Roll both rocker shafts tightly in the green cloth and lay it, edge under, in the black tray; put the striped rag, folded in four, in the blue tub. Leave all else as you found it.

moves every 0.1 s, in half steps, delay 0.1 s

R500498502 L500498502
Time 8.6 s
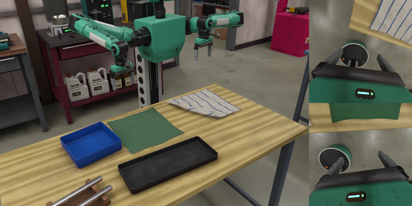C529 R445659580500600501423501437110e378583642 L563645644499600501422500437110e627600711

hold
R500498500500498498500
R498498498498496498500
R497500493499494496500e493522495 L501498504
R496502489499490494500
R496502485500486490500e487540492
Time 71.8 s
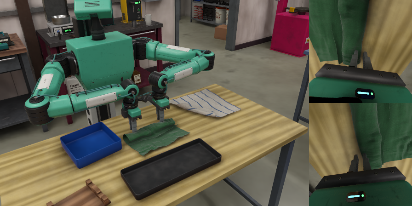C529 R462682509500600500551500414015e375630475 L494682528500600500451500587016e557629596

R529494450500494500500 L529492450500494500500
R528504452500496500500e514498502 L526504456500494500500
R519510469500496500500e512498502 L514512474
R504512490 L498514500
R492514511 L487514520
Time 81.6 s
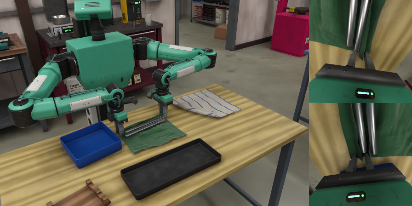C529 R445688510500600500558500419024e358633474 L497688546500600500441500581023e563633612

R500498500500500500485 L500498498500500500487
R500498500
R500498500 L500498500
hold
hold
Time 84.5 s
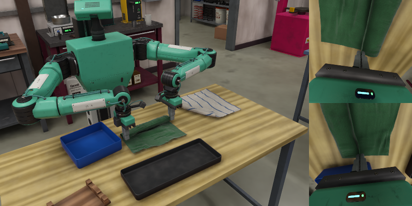C529 R455685492500600501558501419002e363630474 L507685530500600500441500581002e561631606

R490514513 L490514513
R490510513 L490510514
R494506509 L494506509
L497502504
hold
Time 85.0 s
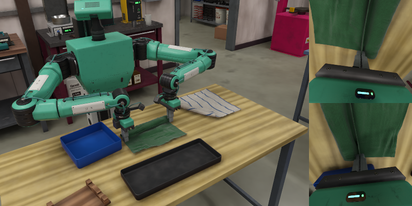C529 R453688495500600500558500419002e362632474 L506688532500600500441500581002e562632607

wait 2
R493500505 L495502505
R486502510 L492504509
R486502512 L490504511
R488502510 L492502513
R490502513 L492502513
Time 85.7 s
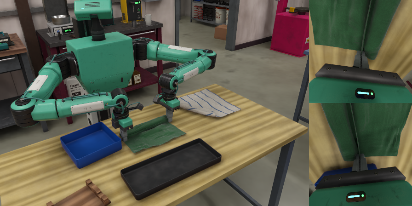C529 R451688496500600500558500419002e360632474 L504688534500600500441500581002e562633608

R490500513 L492502511
hold
hold
hold
hold
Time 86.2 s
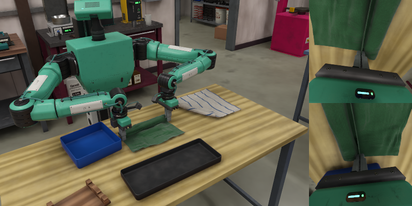C529 R450688498500600501558501419002e360633474 L503688535500600500441500581002e562633608

R500498500498500500510 L502500502500500500510
R500496498498500500507 L502498500500500500507
R500488500500500500500 L502490498
R500478500 L500480498
R501466504 L494466499
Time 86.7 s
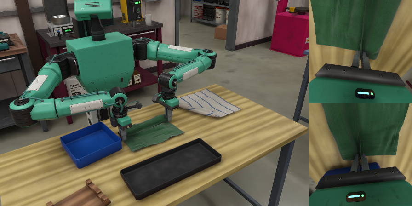C529 R450686497500600500558500419008e360631474 L504686535500600500441500581007e562632608

R506460515500500500503 L484458499500500498503
R518468539 L458466495
R527482559 L435482491500500500500
R527492557e548494502 L435492491e480496450
R521496544 L448494494e481496458
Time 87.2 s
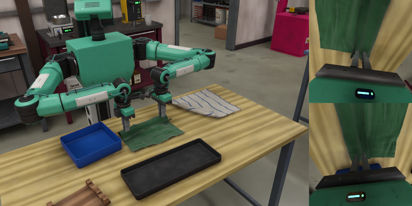C529 R455680507500600500558500419011e368628474 L492680533500600500441500581010e558629598

R510496524 L470496497e488498476
hold
hold
hold
R505498485500500500506 L512498486500500500506
R512498465500500500514 L528496468500500500513
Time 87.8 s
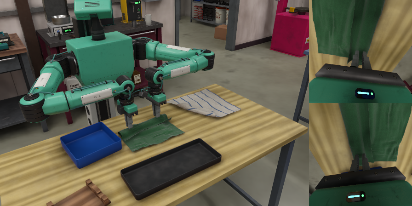C529 R457679510500600500558500419011e371628474 L489680532500600500441500581012e557629595

R519498444 L542496452
R526496429500500500508 L552496442500500500508
R529496424 L555496434
R528498426498500500504 L557498434498500500504
R525512435 L552510442
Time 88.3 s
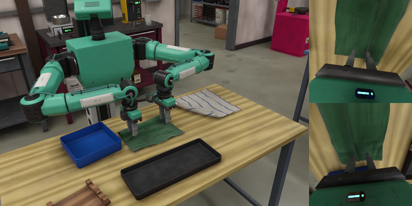C529 R464679493499600501558501419037e373628474 L502679517500600501441499581035e555629593

R523526449 L543522450e487506478
R515534468e514514502 L526532466e490508484
R508532487e510510502 L513534484
R502526498 L503530496
R500524502 L500526502
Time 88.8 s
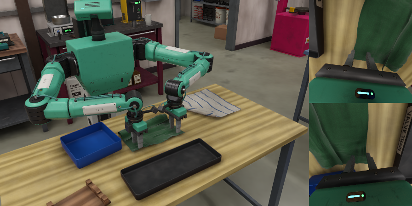C529 R468687483499600500558500419037e375631475 L510687507500600500441500581035e554632590

L498514502
R498504502
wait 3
R498502502 L500502502
R498504502 L500506502
L498508502
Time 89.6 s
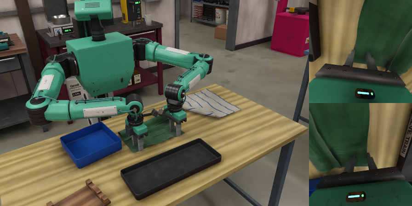C529 R468689483500600500558500419037e375632475 L510689507500600500441500581035e554633590

R500506500
hold
L500506500
hold
hold
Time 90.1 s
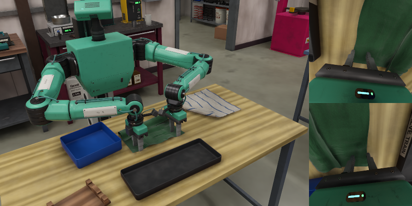C529 R468689483500600500558500419037e375632475 L510690507500600500441500581035e554633590

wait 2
R497506504500500500490 L497506504500500500491
R495506507 L495506507
R492506509500500500490 L494506509500500500491
R492506511 L492506511
R492506511502500500491 L492506511500500500492
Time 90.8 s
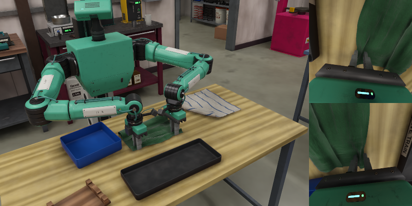C529 R468689484500600500558500419018e374632475 L509689508500600500441500581017e554633590

R492506511 L492506511
R490506511500500500495 L492506511502500500495
R490506511 L492506513502500500495
R492506509
L497506506
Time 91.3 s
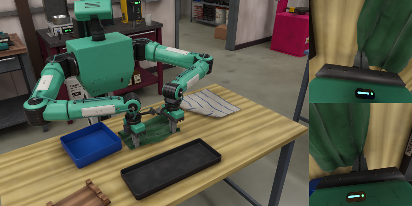C529 R466689486501600499558499419002e373632475 L508689510500600500441500581002e554634591

hold
L499508504
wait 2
R492490509502500502497 L494488511500500500497
R489472516 L489466518
R487450520 L484442526
R484438526 L478432533
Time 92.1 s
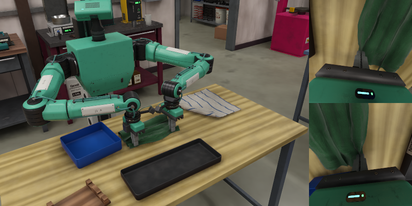C529 R465686488500600500558500419002e372630474 L506685512500600500441500581002e555631593

R477442539 L470438544e507466509
R472452548e487472496 L467446555e508472515
R469456554e486472498 L466450561e509476518
R468458558 L463452563e510482516
R468470558 L461464563e504486513
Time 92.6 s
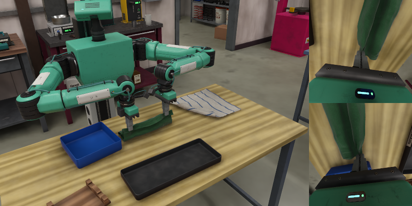C529 R458672500500600500558500419002e368623474 L498669526500600499441501581002e558623598

R467482555 L462478561
R465494553 L460494558
R466504549 L461506554
R470518546 L464520549
R473526540 L469530543
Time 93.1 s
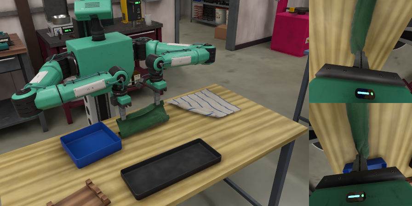C529 R449669513500600500558500419002e365623474 L488667541500600499441500581002e559623600

R476534533 L473540538
R481538527 L476544533
R485542520 L482546523
R490542514 L487546516
R495538507 L492546511
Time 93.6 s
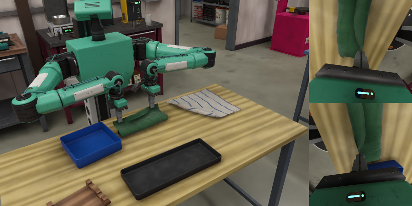C529 R444680521500600500558500419002e363629474 L482678550500600500441500581002e559630601

R497534504 L497542506
R500530498 L500536500e498516502
R503524496 L503528496e501510504
R502514498 L502516498
L500504500
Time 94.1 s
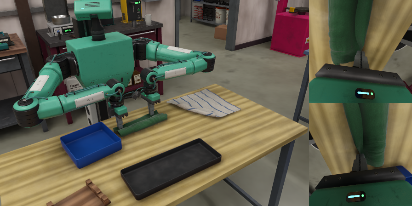C529 R444688520500600500558501419002e363633474 L482688550500600500441500581002e559635602

hold
hold
R498500502500500500510 L498500502500500500510
R497500504500500500514 L497498504500500500514
R495498507 L494498509
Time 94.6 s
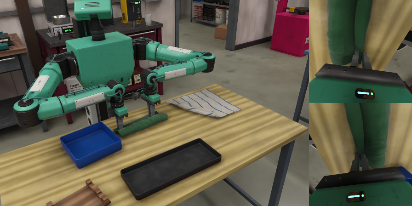C529 R444688521500600500558500419016e363634474 L481688550500600500441500581016e559635601

R492496511 L490496513
R485496520 L482496523
R479494529 L477492531
R479484531 L479478529
R484470524 L487462518
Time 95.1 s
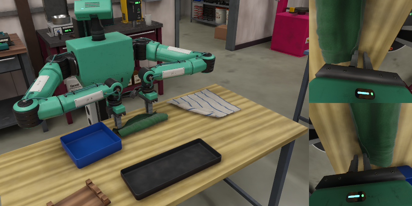C529 R440687526500600500558500419016e363633474 L477686556500600500441500581016e559634600

R499452508 L499450496
R516440490 L511446471
R537454474e517468497 L521460449
R551474462500500500497 L525480437500500500497e492486485
R549486463 L522488441
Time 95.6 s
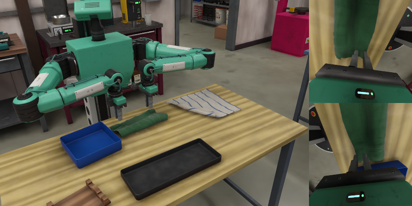C529 R446676522499600500558501419013e367626474 L481676547500600500441500581013e558628598

R534490475498502498500 L515490456
R516496488 L508496479
hold
R500498502 L500498502
hold
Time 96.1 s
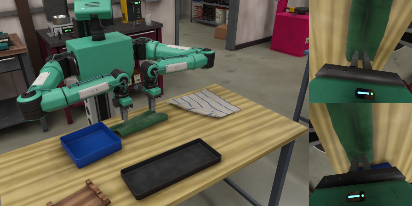C529 R451674518500600500558500418013e369625474 L483675541500600500441500581013e557627596

R500502500 L500502500
R502516498 L500516498
R503530496 L501530496
R503534496 L503532494
R503528496 L503528496
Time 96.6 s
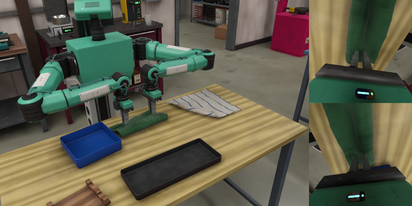C529 R452680517500600500558500418013e369628474 L484680539500600500441500581013e557630596

R502524498 L502524498
R500520500500498500500 L500520500
L500510500500500498500
hold
hold
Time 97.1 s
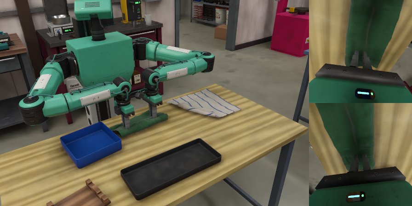C529 R452684517500600500558500419013e369631474 L484684539501600500441500581013e557632596

R500500500
L500500500
R505504495 L506502491
R510506486 L513504482
R516504474 L521504471
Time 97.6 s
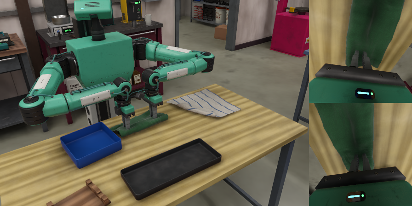C529 R453684516500600500558500419013e370631474 L485684537501600500441501581013e557632596

R524504465 L526504464
R527504462 L529504460
R527506462 L531504460
R524506463 L529504462500500500500
R522506467 L526504466e497496493
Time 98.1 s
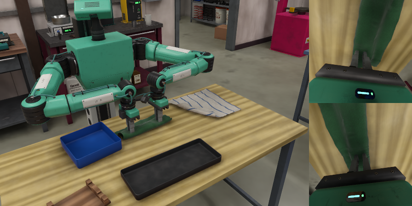C529 R460684506500600500558500419013e372631474 L493684527500600500441500581013e556632595

R513506482 L515502480
hold
hold
hold
hold
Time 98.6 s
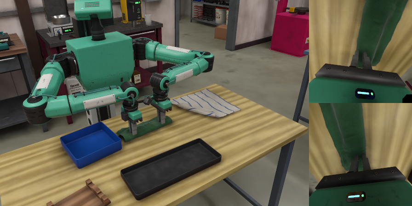C529 R462684504500600500558500419013e373631475 L495684524500600500442500581013e556631594

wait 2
R506504491 L507502493
R511500482 L512496486
R511488484 L510484487
R505476493500502500520 L505472497500500500522
R496472499 L499472508
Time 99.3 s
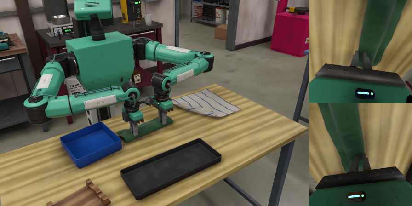C529 R464683501500600500558500419013e374629475 L497682522500600500441500581013e556630594

R491478505498500500537 L499480516500500500540
R489484506 L501486520
R489486506500500500515 L501488520500500500514
R491488507 L499490516
R493490505 L500492512
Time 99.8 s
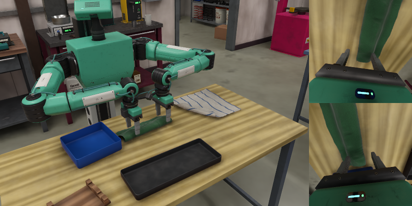C529 R462678502500600500558500418070e372627474 L497678526500600500442500581070e557628597

R495494503 L499494508
hold
hold
hold
R495514507500500500505 L495514507500500500504
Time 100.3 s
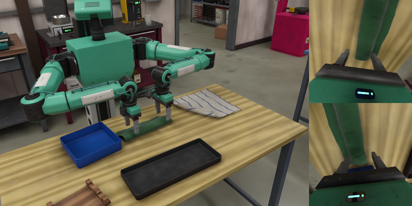C529 R461677502500600500558500418070e372627474 L497677527500600500441500581070e558628597

R490528514 L492528513
R490536513e492514499 L494536513
R495536507 L495536507e501518504
R497532504 L497534504e500510502
R498526502500500500493 L498528502498500500494
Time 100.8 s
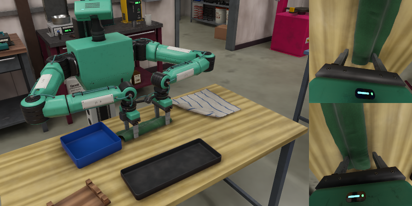C529 R460686504500600500558500419075e371630474 L496686529500600500441500581074e558632598

R498520502 L498520502
R500506500500500498486 L500506500500500500480
R500500498
R500498498500500500485 L500498498500500500485
R502498498 L503498496
